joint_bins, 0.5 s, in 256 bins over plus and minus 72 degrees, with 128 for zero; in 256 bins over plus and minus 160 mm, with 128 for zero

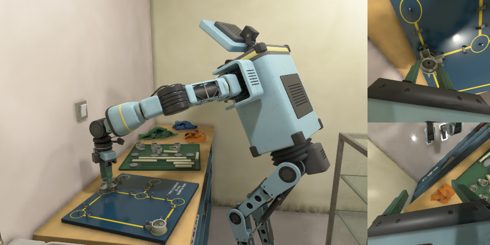R joints 106 45 -60 140 102 -110 95, 318 -181 1006, 0 0 -100, 0 100 0, 110. L joints 92 86 -88 67 -83 68 -119, 370 708 794, -2 1 -100, -99 17 2, 42. Torso joints 405. Base. Camera -497 1261 1249, 62 -75 -23, -77 -64 -2

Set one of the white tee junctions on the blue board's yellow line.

128 128 128 128 128 128 128 255 124 125 126 123 131 123 127 71 128 128 128 128
